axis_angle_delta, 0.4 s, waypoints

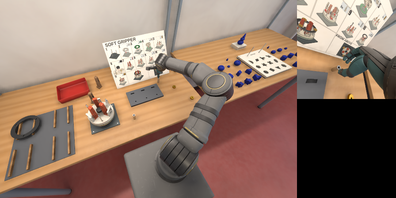R 577 -177 76, 0 1 -100, 88 -48 0, 28, tips 12 19 105, 20 60 105, 6 60 105. Base. Camera 8 130 662, 55 -22 -80, -38 -93 0

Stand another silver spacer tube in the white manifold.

position: 0.0 -0.3 -3.8; rotation: -0.47 -0.05 -0.88 0.4; thumb: 0.0 0.0 0.0; index: 0.0 0.0 0.0; middle: 0.0 0.0 0.0
base: 0.0 0.0 0.0
